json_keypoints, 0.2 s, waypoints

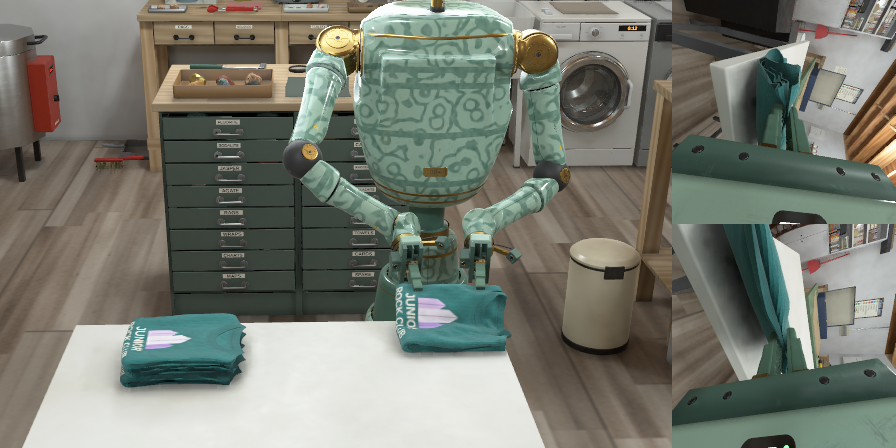R 491 -72 857, 95 9 -29, 29 3 96, 9. L 485 69 858, 95 -11 -30, 29 -4 95, 8. Base. Camera 2388 -286 1803, -92 2 -38, 2 100 1
{"right": {"points": [376.3, -82.9, 891.7, 486.7, -72.4, 843.6, 494.9, -71.6, 871.0]}, "left": {"points": [370.8, 82.0, 893.5, 488.6, 67.9, 870.9, 480.5, 69.1, 844.6]}, "base": [0.0, 0.0, 0.000]}

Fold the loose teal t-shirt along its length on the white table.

{"right": {"points": [386.2, -82.6, 913.0, 495.2, -72.1, 862.1, 503.8, -71.3, 888.0]}, "left": {"points": [381.3, 81.9, 914.3, 498.3, 68.0, 888.2, 489.8, 69.2, 862.9]}, "base": [0.0, -0.1, 0.000]}
